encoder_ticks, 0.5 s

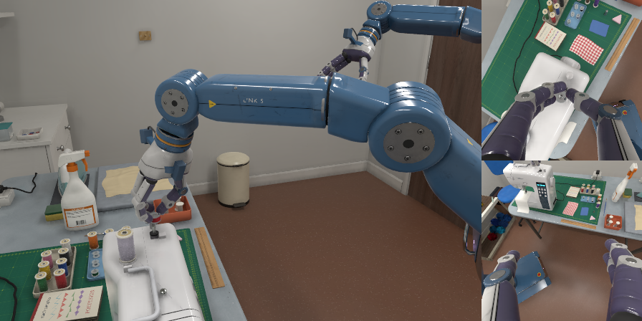R joints 172 24 77 18 -79 20, 549 -248 1227, 29 62 -73, 89 -45 -4, 126, tips 0 -75 146, 12 74 147, -12 74 147. L joints 140 17 48 -7 -68 56, 714 381 1088, 37 -1 -93, -35 -93 -12, 7, tips 0 15 144, 12 -1 145, -12 -16 146. Torso joints 608. Camera 278 866 1433, 44 -82 -37, -89 -46 -1
4002,2316,2923,2254,1151,2270,126,0,-75,146,12,74,147,-12,74,147,3641,2238,2599,1965,1271,2687,7,0,15,144,12,-1,145,-12,-16,146,608

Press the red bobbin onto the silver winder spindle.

4002,2316,2922,2254,1150,2270,126,0,-75,146,12,74,147,-12,74,147,3621,2235,2592,1972,1286,2685,0,0,12,144,12,-1,145,-12,-10,144,608
